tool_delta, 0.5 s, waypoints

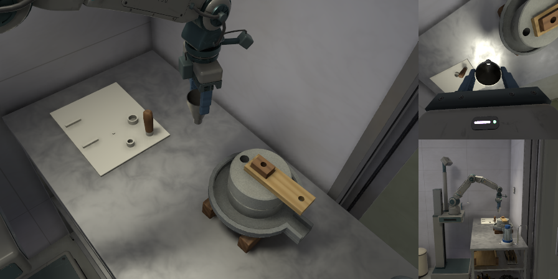R 12 557 581, -1 100 -1, 35 -1 -94, 56. Base. Camera 807, 5 77 64, 100 -6 0

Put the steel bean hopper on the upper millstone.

R568610493500500500490 B500500500
